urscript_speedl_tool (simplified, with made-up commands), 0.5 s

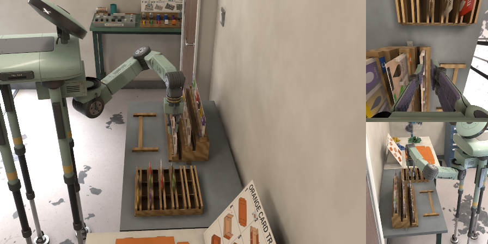R -5 946 1419, 0 100 1, -100 0 -9, 16. Base. Camera 1108, 2 54 84, 100 -4 0

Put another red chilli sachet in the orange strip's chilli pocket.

speedl(in_tool([0.221, 0.152, 0.018, 0.00, 0.00, 0.00]), a=5)
rq_move(221)
set_base([0.000, 0.000, 0.000])
